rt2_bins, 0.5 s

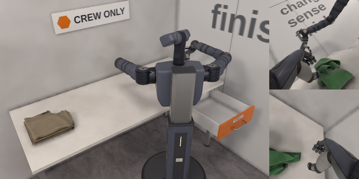R 684 -190 953, -5 -1 -100, 95 32 -5, 46, tips 15 16 124, 21 78 125, 4 77 125, -13 79 122, -28 81 109. L 547 -7 883, 19 -76 -62, -15 60 -79, 33, tips 15 -23 124, 21 -71 126, 4 -71 125, -13 -72 122, -27 -74 109. Base. Camera -1318 263 1877, 86 2 -51, -1 -100 -4

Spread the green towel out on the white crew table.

0 128 128 128 128 128 128 132 128 128 128 128 128 128 128 128 128 128 128 128 128 128 128 136 116 127 128 128 128 167 128 128 128 128 128 128 128 128 128 128 128 128 128 128 128 128 128 128
